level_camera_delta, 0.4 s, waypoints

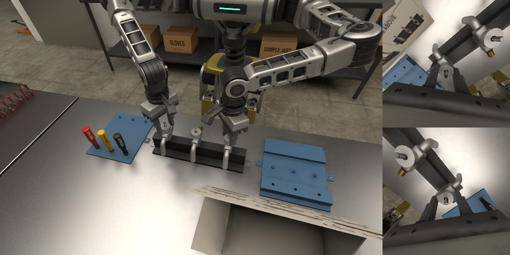R -129 516 495, 0 100 0, -70 0 -71, 43. L 81 517 431, 0 100 0, -36 0 93, 33. Base. Camera 1498, -6 73 68, 100 8 0

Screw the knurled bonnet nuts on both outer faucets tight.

R500500500500496500500 L501499500500496500510 B500500500
